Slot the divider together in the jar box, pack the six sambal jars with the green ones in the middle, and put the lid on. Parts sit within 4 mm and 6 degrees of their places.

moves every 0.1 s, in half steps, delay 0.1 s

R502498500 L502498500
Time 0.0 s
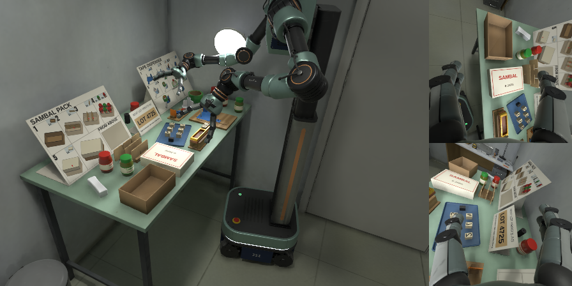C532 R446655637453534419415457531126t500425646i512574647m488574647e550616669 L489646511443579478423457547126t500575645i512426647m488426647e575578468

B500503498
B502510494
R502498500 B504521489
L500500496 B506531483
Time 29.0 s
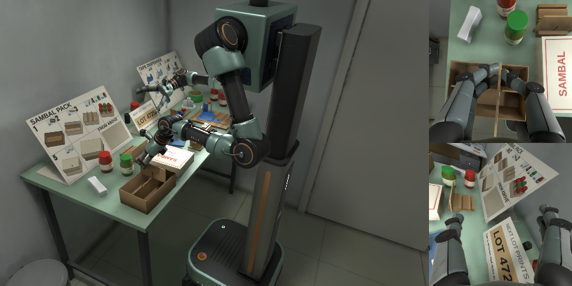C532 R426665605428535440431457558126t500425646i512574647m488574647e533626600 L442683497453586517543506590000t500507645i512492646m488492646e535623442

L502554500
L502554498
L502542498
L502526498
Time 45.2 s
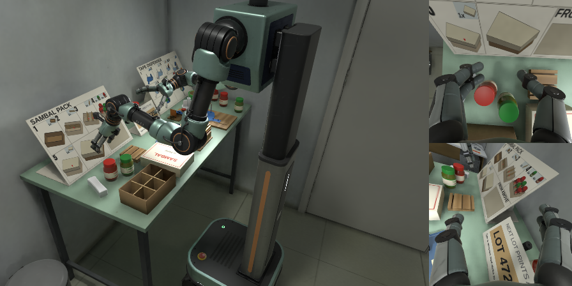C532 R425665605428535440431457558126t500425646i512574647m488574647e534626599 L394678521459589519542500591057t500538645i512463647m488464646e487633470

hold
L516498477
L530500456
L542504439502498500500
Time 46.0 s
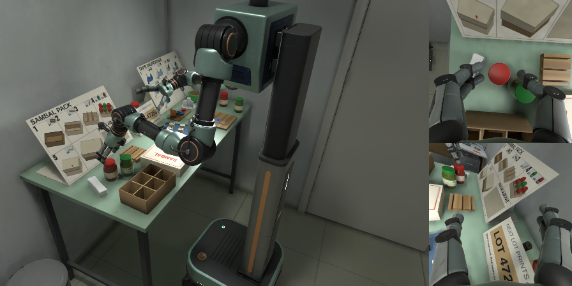C532 R426664605428535440431457558126t500425646i512574647m488574647e534626600 L403684507458589520542499591057t500538645i512463647m488464646e495632454

L500540500
L502520500
L504504498
L504500498
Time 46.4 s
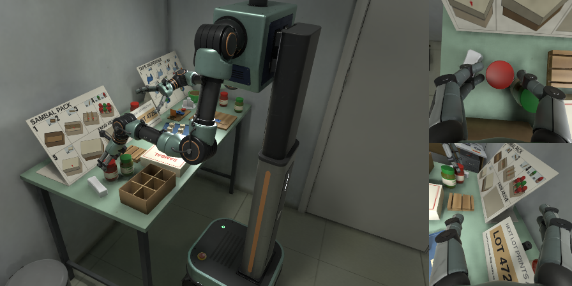C532 R425665605428535440431457558126t500425646i512574647m488574647e534626600 L403690508458589520542500591057t500538645i512463646m488464646e496633456

hold
hold
hold
hold
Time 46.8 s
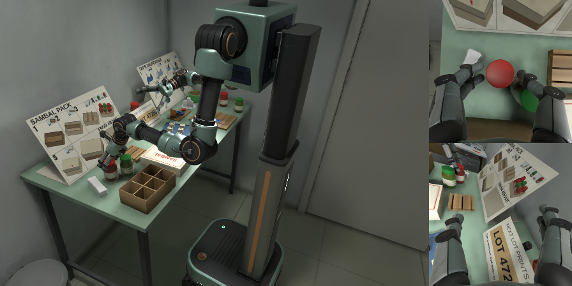C532 R425665605428535440431457558126t500425646i512574647m488574647e534626600 L403690508458589520542500591057t500538645i512463647m488464646e496633456

hold
Lt500496500i500504500m500504500
Lt500495500i500505500m500505500
Lt500495500
Lt500495500i500505500m500505500
Lt500495500i500505500m500505500
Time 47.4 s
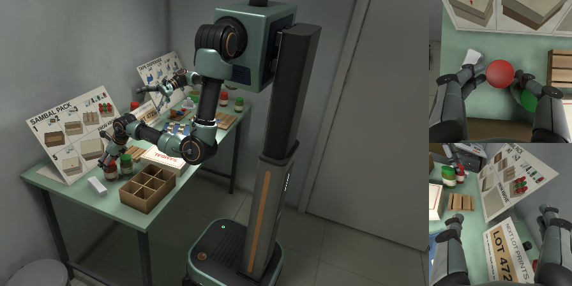C532 R425665605428535440431457558126t500425646i512574647m488574647e534626600 L403690508458589520542500591049t500533645i512468647m488468647e496633456

Lt500495500i500505500m500505500
Lt500498500i500505500m500501500
Lt500499500i500501500
Lt500491498i500506499m500507499
Lt500481494i500513496m500514496
Lt500475491i500519494m500520494
hold
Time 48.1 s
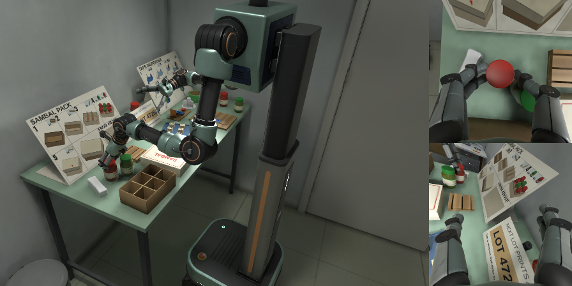C532 R425665605428535440431457558126t500425646i512574647m488574647e534626600 L403690508458589520542500591040t500529645i512472646m488471646e496633456

Lt500476492m500519495
Li500518495
L502494500
L502476500
L500456500
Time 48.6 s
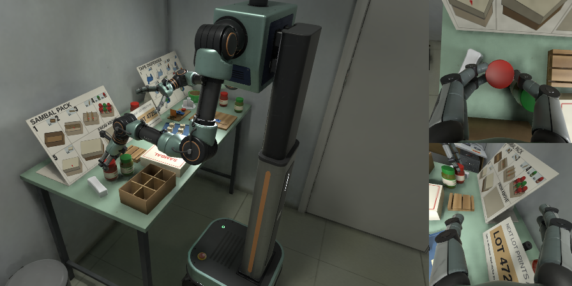C532 R425665605428535440431457558126t500425646i512574647m488574647e534626600 L403689508458589520542500591039t500528645i512473646m488471646e496633455

L502432498
L502412496
L511404491500498500500
L520406480500492500500
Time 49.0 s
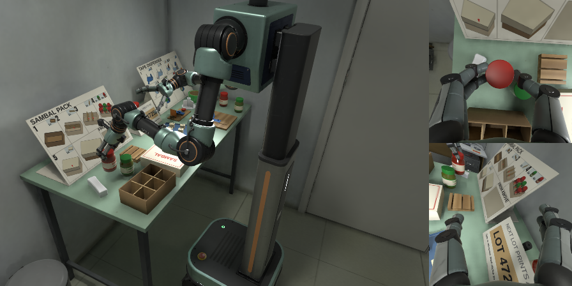C532 R425665605428534440431457558126t500425646i512574647m488574647e534626600 L404672507458589519541499591039t500528645i512473646m488471646e493631450

L540430457498482498500
L558458439498476498500
L566480430498472498500
L569494428500470498500
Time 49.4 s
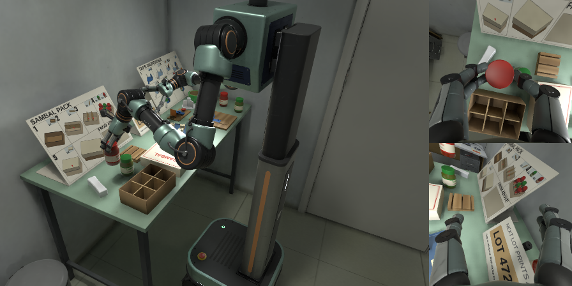C532 R425665605428534440431457558126t500425646i512574647m488574647e534626600 L414662495457589511526500597039t500528645i512473646m488471646e495624433

L569502428500470498500
L564506431498470498500
L555506443498474500500
L548506452498480500500
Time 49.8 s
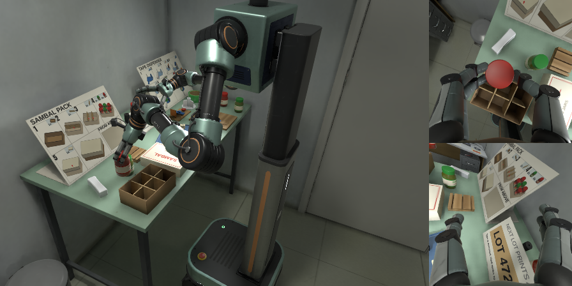C532 R425665605428535440431457558126t500425646i512574647m488574647e534626600 L426663482456590503507500600039t500528645i512473646m488471646e498613418

L535504465500486498500
L524502476500490498500
L513500487500494500500
hold
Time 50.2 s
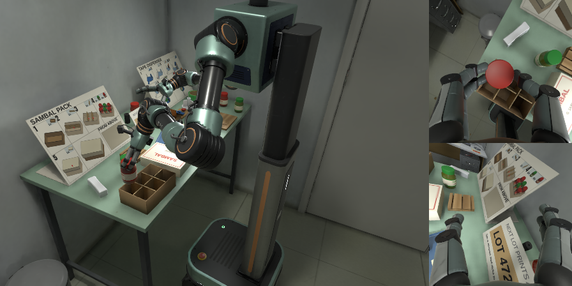C532 R425665605428535440431457558126t500425646i512574647m488574647e534626600 L433664475456590498497500600039t500528645i512473646m488471646e498600407

hold
hold
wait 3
L502516500
L500534500498500498500
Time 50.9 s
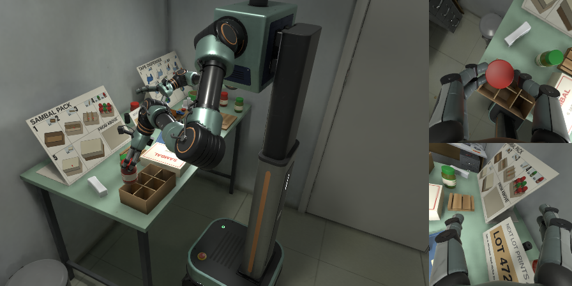C532 R425665605428535440431457558126t500425646i512574647m488574647e534626600 L432665474456590498497500600039t500528645i512473646m488471646e500602409

L502538500
L504538500
L502542500
L502548500
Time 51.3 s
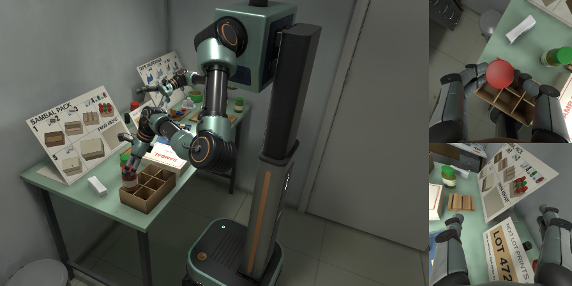C532 R425665605428535440431457558126t500425646i512574647m488574647e534626600 L432674474457590497496501600039t500528645i512473646m488471646e509611416

L504556500
L504558500
L504544500
L502526502
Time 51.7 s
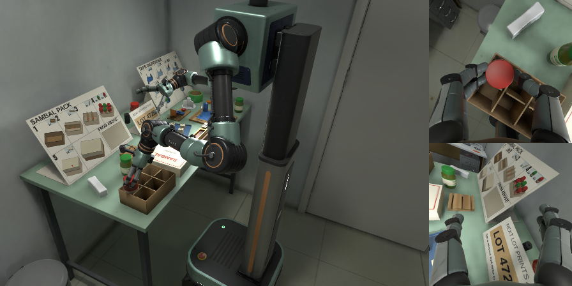C532 R425665605428535440431457558126t500425646i512574647m488574647e534626600 L433686474458590497496501600039t500528645i512473646m488471646e516618425

L502512500
hold
L502498498
hold
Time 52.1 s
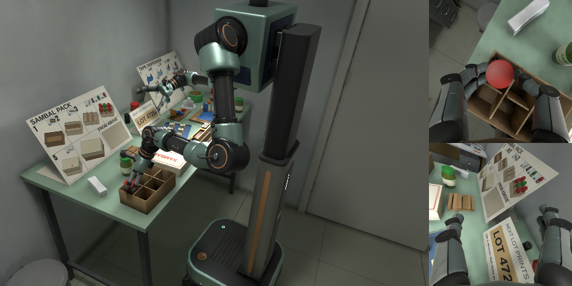C532 R425665605428535440431457558126t500425646i512574647m488574647e534626600 L432689474457590497497501600039t500528645i512473646m488471646e517619426

hold
hold
R513498513500508496500t500508500i500492500m500492500 L502498500t500488497i500510498m500510498
R524498526499518492500t500512500i500488500m500488500 Lt500501500i500501500m500501500
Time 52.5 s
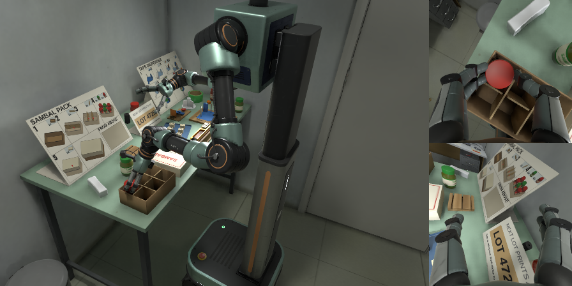C532 R425665605428535440431458559126t500425646i512574647m488574647e534626600 L432689474457590497497501600039t500528645i512472646m488471646e517619426

R537498539499526488500t500511500i500489500m500489500 Lt500502500i500499500m500499500
R542498548499532486500t500509499i500490499m500490499 Lt500502500i500497500m500497500
R542498552499534484500t500507500i500489500m500489500 Lt500502500i500496500m500496500
R540498550499534484500t500506500i500489500m500489500 Lt500502500
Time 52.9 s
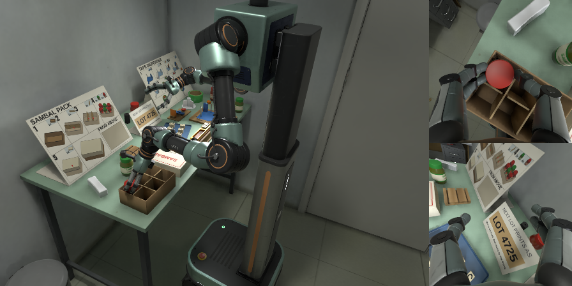C532 R434665617420544459443465574100t500440646i512557647m488557647e548631598 L432689474457590497497501600045t500531645i512470647m488468647e517619426

R540498548499534484500t500506500i500488500m500488500
R540498546499534484500t500507500i500489500m500489500 L502494500t500502500
R540498548499536484500t500507500i500489500m500489500 L502472500i500499500
R538498548499536484500t500508500i500490500m500490500 L502446502
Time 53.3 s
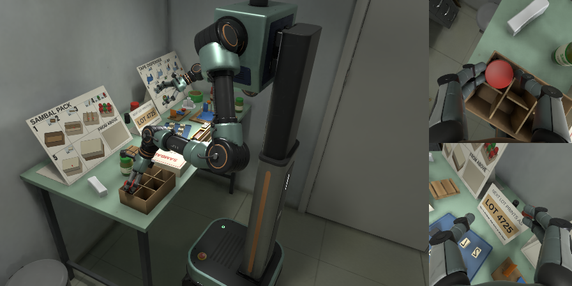C532 R442665628418554479460472587080t500447646i512544647m488544647e558632598 L432687475457590497496501600049t500533645i512468647m488467647e516618425

R538498546497536484500t500508500i500495500m500495500 L494430522502510504500
R538498546498534482500t500509500i500496500m500496500 L486428543501522508500
R538498548500536482500t500509500 L478440562501530510500
R538498550500536482500t500499500i500497500m500497500 L476460572503534512500
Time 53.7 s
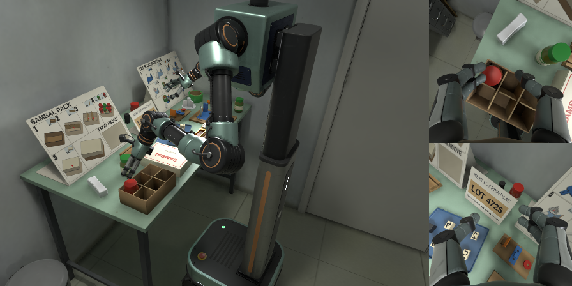C532 R450665638423564500481477595064t500457646i512538647m488538647e564632599 L430673483453588504510501599049t500534645i512467647m488467647e512618424

R538500550499536484500t500507499i500491499m500491499 L475472576503536512500
R540500548499536486500t500502500i500499500m500499500 L475476576503538510500
R542500550499536486500t500512499i500494499m500494499 L475480576503538508500
R542500552499536486500t500501500i500504500m500504500 L473482576503538506500
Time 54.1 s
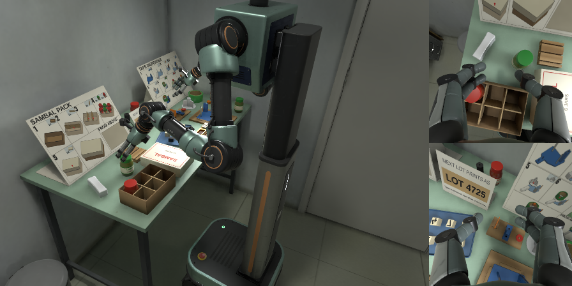C532 R459666650433572519504479598055t500462646i512534647m488534647e568632601 L424668500450584520537500593050t500534645i512467647m488467647e513626437

R540502552497538488500 L473484574503536506500
R541502556497538490500 L476486570502534504500
R543504556499538494500 L483490553502526502500
R545506556499538494500 L489492535502518502500
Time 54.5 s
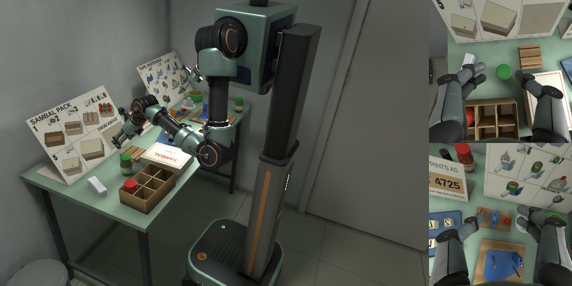C532 R468667662446577534529480593058t500462645i512537646m488537646e569630605 L418665515454583532558500582050t500534645i512467647m488467647e508632449

R545506554498540496500 L495496516502510502500
R543504554498540498500
R543506556498540500500
R543508556500538502500
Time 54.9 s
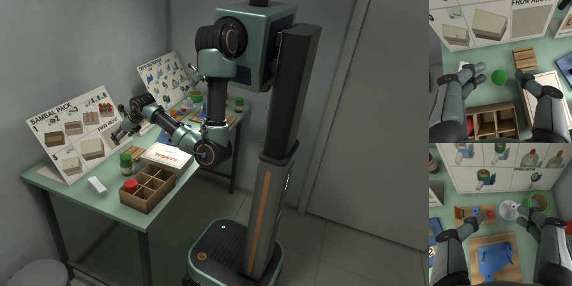C532 R478669675459579546555481581058t500462645i512537646m488537646e571628609 L418665517455582535562500579050t500534645i512467647m488467647e507632450

R541508554500538502500
R541508554500538504500
R540508552499538506500
R542510552499540508500 L502498498
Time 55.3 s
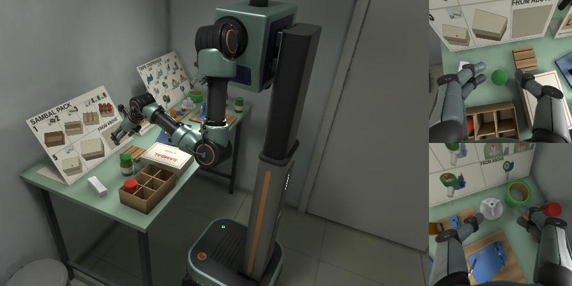C532 R487671687472578556577484562058t500462645i512537646m488537646e572626613 L418665517455582535561500579050t500534645i512467647m488467647e507632450

R540508550501538508500
R540508552501538506500
R538508550499538506500
R538508552499538508500
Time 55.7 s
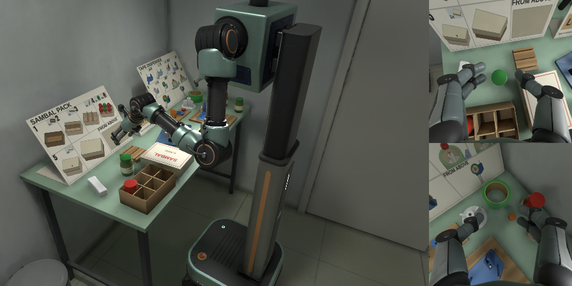C532 R495673698484577562592488538058t500462645i512537646m488537646e570625617 L418665517455582535561500579050t500534645i512467647m488467647e507632450

R541510554501538508500
R540510552501538508500
R540508552501538508500
R541508554499538508500
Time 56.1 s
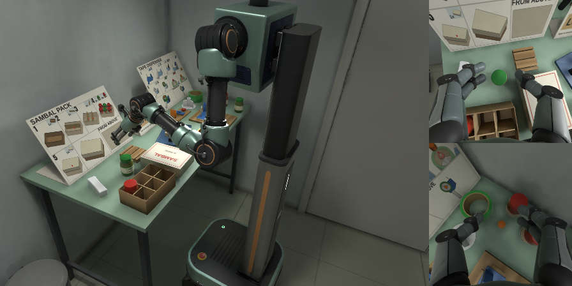C532 R504676710498576565599495510058t500462645i512537646m488537646e566622621 L418665517455582535561500579050t500534645i512467647m488467647e507632450

R540508552499536506500
R536508547501532506500
R529506537501526506500
R520502526500518504500
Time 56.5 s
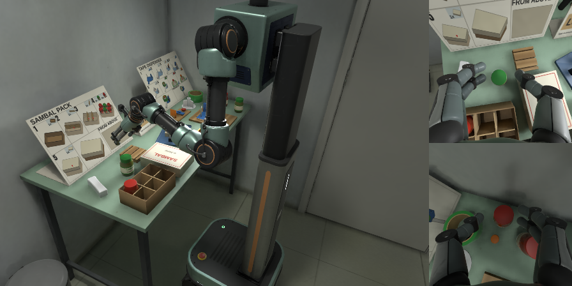C532 R512678721509577564599499487058t500462645i512537646m488537646e561618626 L418665517455582535561500579050t500534645i512467647m488467647e507632450

R511498511
hold
hold
hold
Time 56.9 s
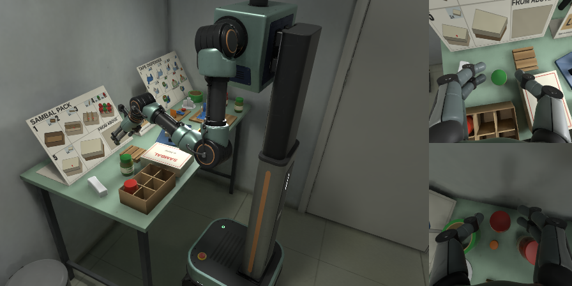C532 R513678722511577563599500483058t500462645i512537646m488537646e560617627 L418665517455582535561500579050t500534645i512467647m488467647e507632450

hold
hold
R500496498
L500500498
hold
R502496498
L500498498
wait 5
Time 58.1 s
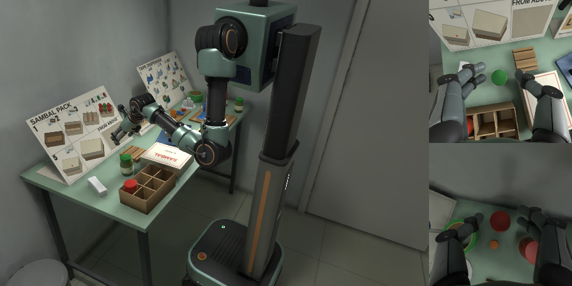C532 R513678722511577563599500483058t500462645i512537646m488537646e560617627 L418665517455582535561500579050t500534645i512467647m488467647e507632450

R498512496502502500500
R496530496
R495542493
R498544496
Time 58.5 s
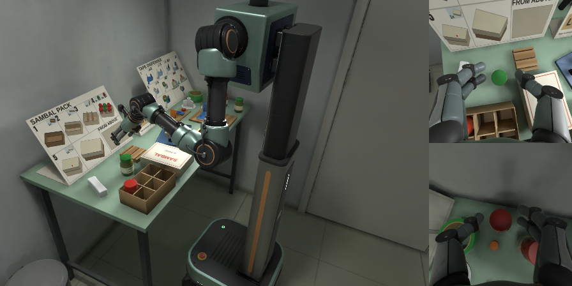C532 R513684722511577563598500482058t500462645i512537646m488537646e556618626 L418665517455582535561500579050t500534645i512467647m488467647e507632450

R500536498
R500528496
R500512498
R502504498
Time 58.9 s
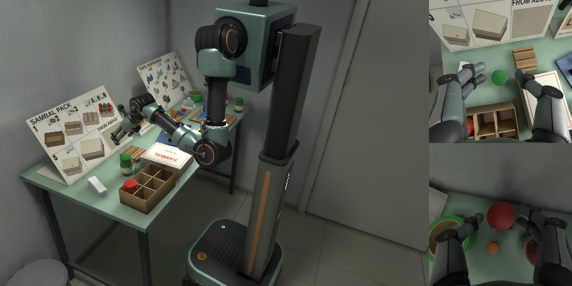C532 R512690722511576564598500482058t500462645i512537646m488537646e552617626 L418665517455582535561500579050t500534645i512467647m488467647e507632450

hold
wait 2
Rt500505500i500495500m500495500
hold
Rt500505500
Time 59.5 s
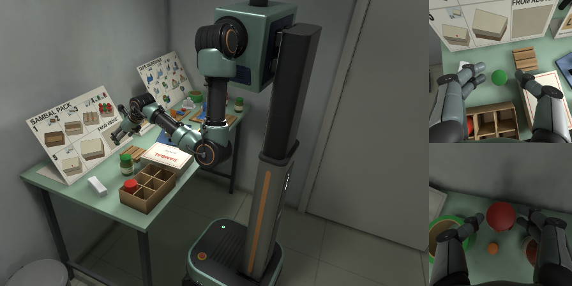C532 R513691722511576563598500482052t500465646i512534646m488534646e552617626 L418665517455582535561500579050t500534645i512467647m488467647e507632450

Rt500505500i500495500m500495500
Rt500505500i500495500m500495500
Rt500505500i500495500m500495500
Rt500501500i500495500m500501500
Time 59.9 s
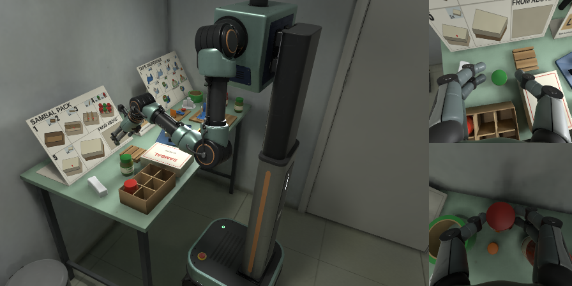C532 R513691722511576563598500482044t500469646i512529647m488531647e552617626 L418665517455582535561500579050t500534645i512467647m488467647e507632450

Rt500504499i500498500m500497500
Rt500514496i500491498m500490498
Rt500522493i500485496m500482496
Rt500525492i500482495m500481495
Rt500524492i500481495m500480495
Ri500481494m500480494
hold
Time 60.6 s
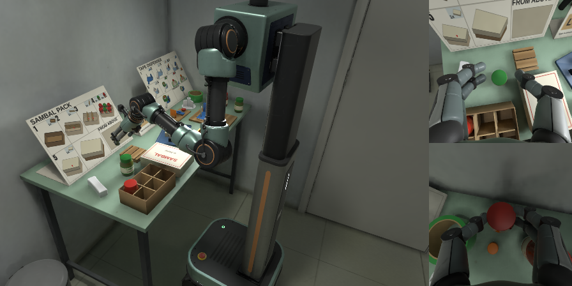C532 R513691722511576563598500482040t500472645i512528647m488530647e552617626 L418665517455582535561500579050t500534645i512467647m488467647e507632450

R500486498
R500464498
R497438490
R486420473502494500500
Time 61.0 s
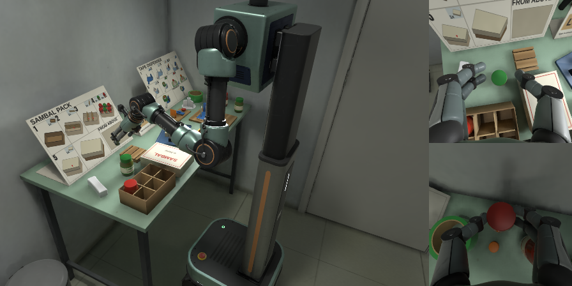C532 R512684721511576563598500482040t500472645i512528646m488529646e556618626 L417665517455582535561500579050t500534645i512467647m488467647e507632450

R470420451500488500500
R456432430500482500500
R449444417500476500500
R452450411500472500500
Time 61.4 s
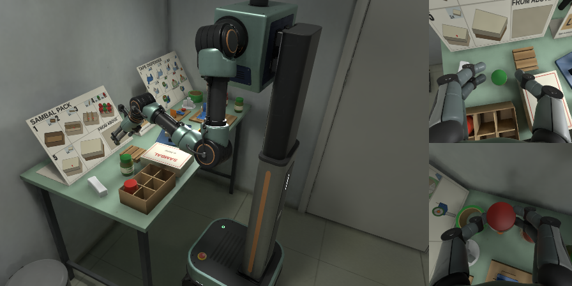C532 R503670708503576565600500495040t500472645i512528646m488529646e565622621 L418665517455582535561500579050t500534645i512467647m488467647e507632450

R456452412500466500500
R465456417500464500500
R472464425500466500500
R479470440500470500500
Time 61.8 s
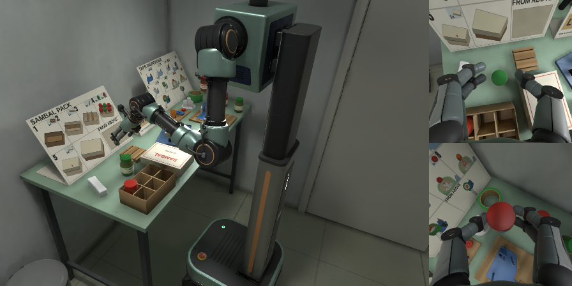C532 R495661691487576564598500520040t500472645i512528646m488529646e572625615 L418665517455582535561500579050t500534645i512467647m488467647e507632450

R484476452500476500500
R489482467500482500500
R494490479500490500500
R499494490500496500500
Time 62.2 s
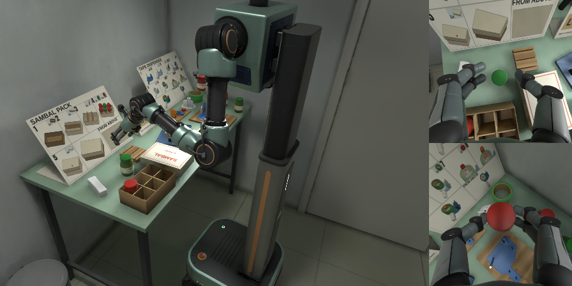C532 R492658683479576561594500533040t500472645i512528646m488529646e575626613 L418665517455582535561500579050t500534645i512467647m488467647e507632450

R500496496
hold
hold
B499502500
B498509500
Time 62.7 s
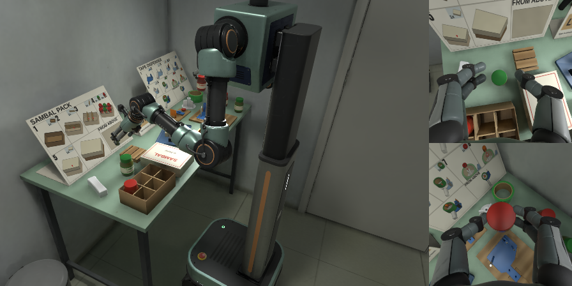C532 R492658683478576561594500534040t500472645i512528646m488529646e575626613 L418665517455582535561500579050t500534645i512467647m488467647e507632450

B496519500
B493530500
B491540501
B489548501
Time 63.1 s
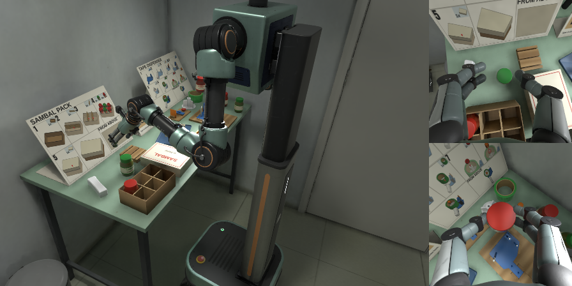C532 R489658675478576561594500534040t500472645i512528646m488529646e572626601 L415665509454582534561501579050t500534645i512467647m488467647e503632438

B488553500
B486559500
B485564500
B486565501
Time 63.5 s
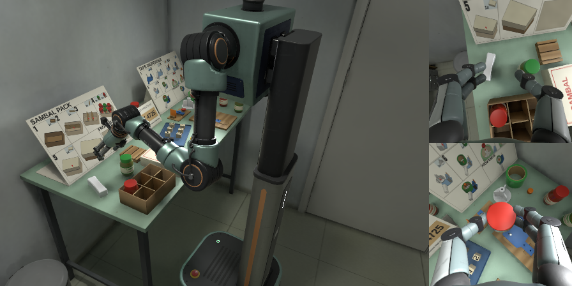C532 R482658650478576561594500534040t500472645i512528646m488529646e564626577 L408665485455582535561500579050t500534645i512467647m488467647e496632414

L500498496 B485567501
B485565500
B485564500
B487561501
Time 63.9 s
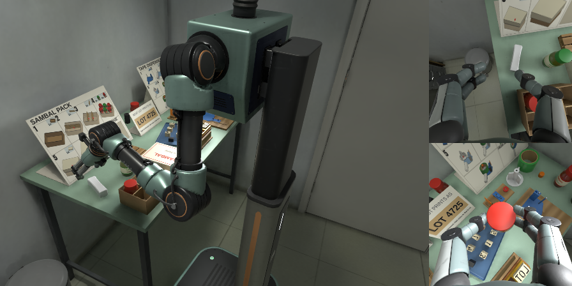C532 R474657625478576561594500534040t500472645i512528646m488529646e558626556 L400665459455582535561500579050t500534645i512467647m488467647e490632393

B488555501
B489547500
B491538500
B493529500
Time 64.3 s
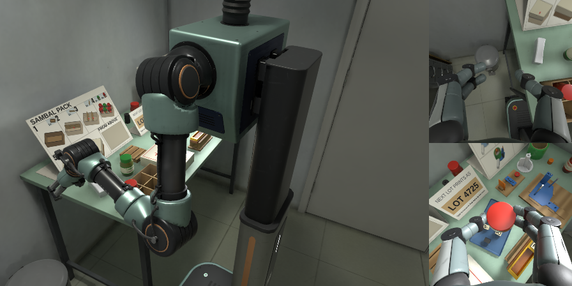C532 R465657599478576561594499534040t500472645i512528646m488529646e549626529 L392665433455582535561500579050t500534645i512467647m488467647e481632366

B496520500
B498510500
hold
hold
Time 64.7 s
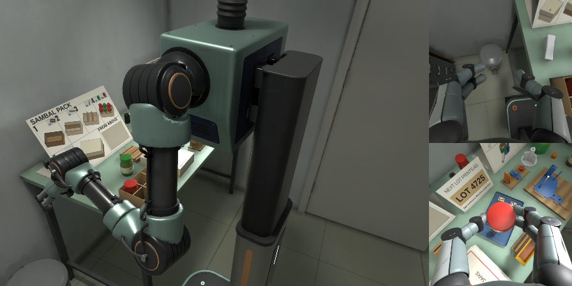C532 R463657592478576561594499534040t500472645i512528646m488529646e547626523 L390665426455582535561500579050t500534645i512467647m488467647e480632360

hold
hold
hold
hold
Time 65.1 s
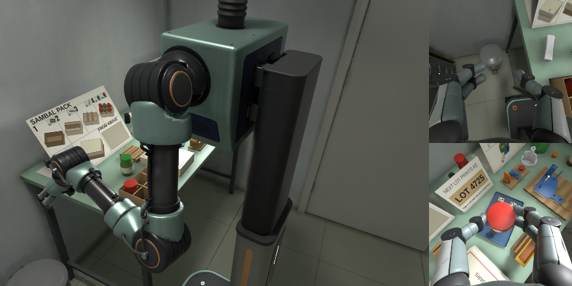C532 R464658593478576561594500534040t500472645i512528646m488529646e547626524 L390665427454582535561500579050t500534645i512467647m488467647e480632361

hold
hold
R501496484500492500500
R503496466500484500500
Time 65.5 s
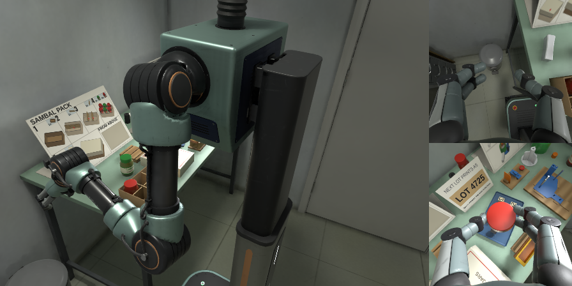C532 R463658593478576561594500535040t500472645i512528646m488529646e548626523 L390665427454582535561500579050t500534645i512467647m488467647e480632360

R505496448500474500500
R504494436500468500500
R502494430500464500500
R502496430500462500500
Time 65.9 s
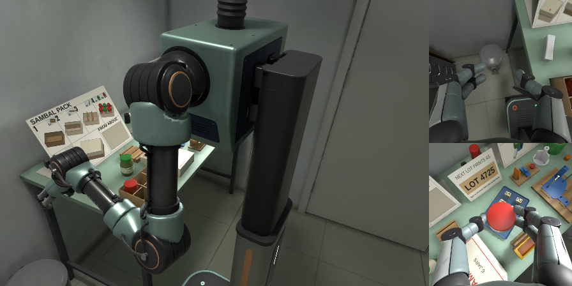C532 R464657581466576555585499553040t500472645i512528646m488529646e558625520 L390665427454582535561500579050t500534645i512467647m488467647e480632360

R502498430498462500500
R502498430498462500500
R502498428500460500500
R502498428500460500500
